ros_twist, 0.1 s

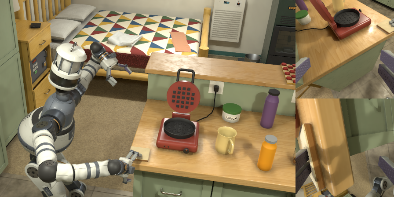R 457 -178 870, 26 77 -58, -18 -55 -81, 120. L 310 233 1132, 74 -30 -59, -47 -87 -15, 120. Camera 703 -1593 2079, -12 86 -50, 99 16 5

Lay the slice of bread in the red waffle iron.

right_twist: {linear: {x: -0.002, y: -0.056, z: 0.001}, angular: {x: 0.00, y: 0.00, z: 0.00}}
right_gripper: {position: 0.120}
left_twist: {linear: {x: 0.000, y: 0.000, z: 0.000}, angular: {x: 0.00, y: 0.00, z: 0.00}}
left_gripper: {position: 0.120}
